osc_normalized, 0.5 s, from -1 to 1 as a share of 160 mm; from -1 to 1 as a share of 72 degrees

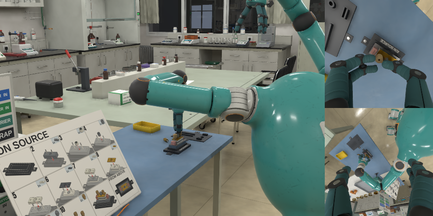R 283 64 507, -3 26 -97, -99 -14 -1, 126, tips 0 -75 146, 12 74 147, -12 74 147. L 411 313 71, 0 0 -100, -94 34 0, 10, tips 0 15 130, 12 -15 132, -12 -9 129. Base. Camera -1019 911 567, 91 -33 -24, -35 -94 -1

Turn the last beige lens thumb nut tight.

[0.000, 0.000, 0.000, 0.000, 0.000, 0.000, -1.00, 0.000, 0.000, 0.000, 0.000, 0.000, 0.000, 0.000, 0.000, 0.000, -0.032, -0.013, 0.000, 0.000, -0.001, 0.807, 0.71, 0.000, 0.011, -0.006, 0.000, -0.001, -0.006, 0.000, -0.028, 0.008, 0.000, 0.000, 0.000]
